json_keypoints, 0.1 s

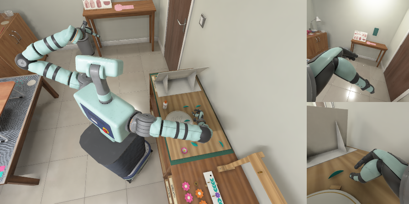R 509 -386 46, 28 79 -54, 96 -21 17, 7, tips 13 26 104, 13 53 105, 5 37 62. L 329 386 540, 80 -17 -57, -21 -98 0, 81, tips 13 10 103, 18 -89 104, 3 -89 105. Base. Camera -171 -441 1065, 45 31 -83, 59 -81 1
{"right": {"points": [476.1, -480.9, 111.1, 496.3, -382.8, 43.7, 522.0, -388.5, 48.4], "thumb": [12.8, 25.7, 104.2], "index": [12.9, 53.4, 105.3], "middle": [5.4, 36.8, 62.3]}, "left": {"points": [233.1, 406.7, 608.5, 318.7, 337.1, 539.6, 339.9, 435.4, 540.0], "thumb": [12.7, 10.3, 103.3], "index": [17.8, -89.0, 104.3], "middle": [3.4, -89.5, 105.3]}, "base": [0.0, 0.0, 0.000]}

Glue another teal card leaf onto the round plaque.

{"right": {"points": [467.9, -475.6, 108.4, 504.1, -379.7, 44.5, 528.9, -390.0, 49.0], "thumb": [12.9, 25.7, 104.2], "index": [12.9, 53.8, 105.3], "middle": [5.3, 36.8, 62.4]}, "left": {"points": [233.2, 406.9, 608.4, 318.8, 337.3, 539.5, 340.0, 435.6, 539.9]}}
